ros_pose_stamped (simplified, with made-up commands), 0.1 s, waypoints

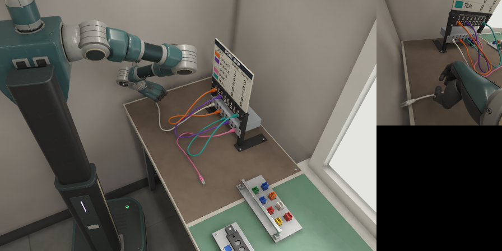R 329 -364 898, 42 -18 -89, -43 -90 -1, 6, tips 17 32 106, 18 62 107, 7 43 74, -10 40 66, -21 39 60. Base. Camera -835 -306 1908, 67 -12 -73, -18 -98 0
pose: {position: {x: 0.3293, y: -0.3638, z: 0.8978}, orientation: {x: 0.948, y: -0.214, z: 0.230, w: 0.045}}
gripper: {position: 0.0060}
thumb: {thumb_x: 0.0173, thumb_y: 0.0318, thumb_z: 0.1060}
index: {index_x: 0.0178, index_y: 0.0623, index_z: 0.1074}
middle: {middle_x: 0.0066, middle_y: 0.0433, middle_z: 0.0738}
ring: {ring_x: -0.0100, ring_y: 0.0400, ring_z: 0.0664}
little: {little_x: -0.0215, little_y: 0.0394, little_z: 0.0599}
base: {forward: 0.0000, left: 0.0000, turn_left: 0.000}

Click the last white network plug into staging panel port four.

pose: {position: {x: 0.3429, y: -0.3437, z: 0.8561}, orientation: {x: 0.959, y: -0.161, z: 0.231, w: 0.033}}
gripper: {position: 0.0061}
thumb: {thumb_x: 0.0172, thumb_y: 0.0318, thumb_z: 0.1060}
index: {index_x: 0.0183, index_y: 0.0618, index_z: 0.1079}
middle: {middle_x: 0.0065, middle_y: 0.0430, middle_z: 0.0736}
ring: {ring_x: -0.0100, ring_y: 0.0408, ring_z: 0.0662}
little: {little_x: -0.0213, little_y: 0.0394, little_z: 0.0600}
base: {forward: -0.0002, left: 0.0003, turn_left: 0.000}
